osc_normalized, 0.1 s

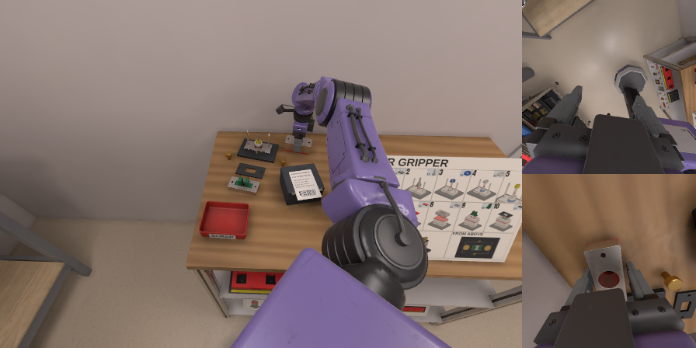R 438 -701 29, 0 0 -100, -42 91 0, 62. L 403 427 509, 0 0 -100, 0 -100 0, 94. Base. Head -50 49. Camera 100 -60 669, 42 -50 -76, -77 -64 0

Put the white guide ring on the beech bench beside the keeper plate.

[0.005, 0.005, 0.101, 0.000, 0.000, 0.000, -0.31, 0.000, 0.000, 0.000, 0.000, 0.000, 0.000, -1.00, 0.000, 0.000, 0.000, 0.000, 0.000]
